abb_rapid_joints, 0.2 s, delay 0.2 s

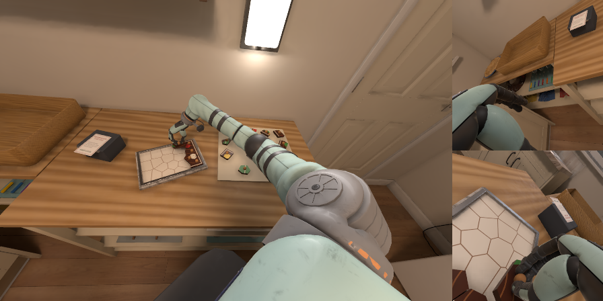R joints 51 41 -20 65 102 -88 -23, 607 -260 77, -1 0 -100, 51 86 0, 8, tips 14 30 103, 20 50 105, 5 50 105. L joints -51 93 72 125 111 -77 52, 375 418 302, 0 0 -100, -100 0 0, 81, tips 13 10 103, 18 -89 104, 3 -90 105. Torso joints 234. Base. Head -42 42. Camera 126 -55 578, 46 -50 -73, -67 -74 9
T_ROB_R: MoveAbsJ [51.2,41.0,-20.3,64.9,102.1,-88.2,-22.9], vmax, fine, tool0;
T_ROB_R: g_MoveTo 7.6;
T_ROB_R: Set_thumb [13.6,30.0,103.3];
T_ROB_R: Set_index [19.7,50.3,105.2];
T_ROB_R: Set_middle [5.4,50.0,104.7];
T_ROB_L: MoveAbsJ [-50.9,92.8,72.5,124.9,110.8,-76.7,51.7], vmax, fine, tool0;
T_ROB_L: g_MoveTo 80.6;
T_ROB_L: Set_thumb [12.7,10.4,103.3];
T_ROB_L: Set_index [17.8,-89.1,104.3];
T_ROB_L: Set_middle [3.5,-89.5,105.2];
Set_torso [233.7];
Set_base [0.0,0.0,0.0];
Set_head [-42.2,41.6];

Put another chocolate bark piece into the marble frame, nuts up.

T_ROB_R: MoveAbsJ [52.5,39.2,-20.8,61.8,101.8,-88.1,-25.6], vmax, fine, tool0;
T_ROB_R: g_MoveTo 0.0;
T_ROB_R: Set_thumb [13.6,36.5,101.2];
T_ROB_R: Set_index [18.9,45.7,103.9];
T_ROB_R: Set_middle [5.3,46.6,103.3];
T_ROB_L: MoveAbsJ [-50.9,92.8,72.4,124.9,110.9,-76.6,51.6], vmax, fine, tool0;
Set_base [0.1,0.2,0.0];
